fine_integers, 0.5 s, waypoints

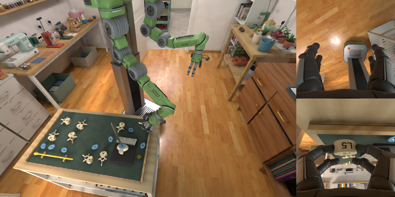R 377 -376 51, -54 -34 -77, 53 -85 0, 44, tips 18 -30 131, 18 30 131, -18 23 128, -18 -23 128. L 469 195 221, 0 0 -100, 0 -100 0, 126, tips 18 74 147, 18 -74 147, -18 -74 147, -18 74 147. Base. Camera 752 -753 877, -45 53 -72, 80 60 -6
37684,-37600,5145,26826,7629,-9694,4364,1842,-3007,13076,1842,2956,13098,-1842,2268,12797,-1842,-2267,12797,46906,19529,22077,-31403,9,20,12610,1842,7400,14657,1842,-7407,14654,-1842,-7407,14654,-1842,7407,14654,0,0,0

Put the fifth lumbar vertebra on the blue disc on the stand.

44283,-39060,14035,23793,12516,-8632,2880,1841,-2556,12907,1842,2252,12850,-1842,2271,12901,-1842,-2268,12900,46883,19543,22090,-31411,8,10,12610,1842,7400,14657,1842,-7408,14654,-1842,-7408,14654,-1842,7407,14654,17,-5,4
